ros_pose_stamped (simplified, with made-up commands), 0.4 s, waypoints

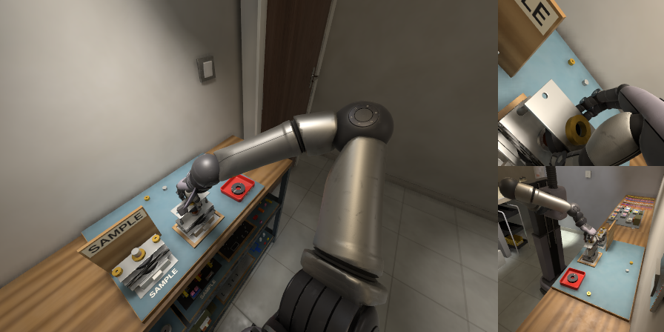R 469 -160 139, -1 0 -100, 99 17 -1, 49, tips 13 9 105, 20 71 105, 5 70 105, -9 36 47. Base. Camera 112 -60 583, 54 -51 -67, -69 -73 0
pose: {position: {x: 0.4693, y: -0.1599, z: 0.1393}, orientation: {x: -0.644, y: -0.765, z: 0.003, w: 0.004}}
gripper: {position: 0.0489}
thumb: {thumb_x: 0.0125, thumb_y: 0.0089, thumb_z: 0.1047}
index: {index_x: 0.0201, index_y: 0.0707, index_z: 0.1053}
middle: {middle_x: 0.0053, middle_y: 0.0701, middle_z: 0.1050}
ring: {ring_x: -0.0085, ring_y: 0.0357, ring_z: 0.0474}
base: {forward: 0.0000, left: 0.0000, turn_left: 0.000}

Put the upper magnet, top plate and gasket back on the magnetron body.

pose: {position: {x: 0.4696, y: -0.1596, z: 0.1507}, orientation: {x: -0.643, y: -0.765, z: 0.003, w: 0.004}}
gripper: {position: 0.0343}
thumb: {thumb_x: 0.0136, thumb_y: 0.0288, thumb_z: 0.1019}
index: {index_x: 0.0196, index_y: 0.0613, index_z: 0.1047}
middle: {middle_x: 0.0052, middle_y: 0.0597, middle_z: 0.1032}
ring: {ring_x: -0.0085, ring_y: 0.0353, ring_z: 0.0478}
base: {forward: -0.0002, left: 0.0001, turn_left: 0.000}
